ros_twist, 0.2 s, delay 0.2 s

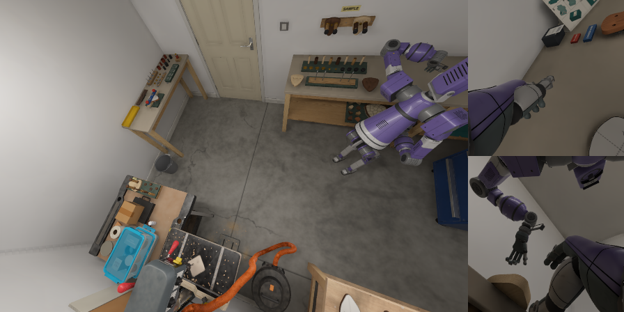R 310 58 108, 81 58 0, 0 0 100, 70, tips 15 4 124, 21 89 125, 4 90 125, -12 90 122. L 439 256 246, -8 0 -100, -96 -26 8, 0, tips 64 -96 80, 23 -81 105, 5 -84 111, -13 -78 106. Base. Camera -1166 -368 1553, -6 43 -90, 92 -33 -21

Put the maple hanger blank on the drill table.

right_twist: {linear: {x: -0.002, y: 0.009, z: -0.002}, angular: {x: 0.00, y: 0.00, z: 0.00}}
right_gripper: {position: 0.052}
right_thumb: {thumb_x: 0.000, thumb_y: 0.013, thumb_z: 0.000}
right_index: {index_x: 0.000, index_y: -0.006, index_z: 0.000}
right_middle: {middle_x: 0.000, middle_y: -0.006, middle_z: 0.000}
right_ring: {ring_x: 0.000, ring_y: -0.008, ring_z: 0.000}
left_twist: {linear: {x: -0.001, y: 0.003, z: 0.007}, angular: {x: -0.01, y: 0.03, z: -0.04}}
left_gripper: {position: 0.000}
left_thumb: {thumb_x: 0.000, thumb_y: 0.000, thumb_z: 0.000}
left_index: {index_x: 0.000, index_y: 0.000, index_z: 0.000}
left_middle: {middle_x: 0.000, middle_y: 0.000, middle_z: 0.000}
left_ring: {ring_x: 0.000, ring_y: 0.000, ring_z: 0.000}
cmd_vel: {linear: {x: 0.000, y: 0.000}, angular: {z: 0.00}}
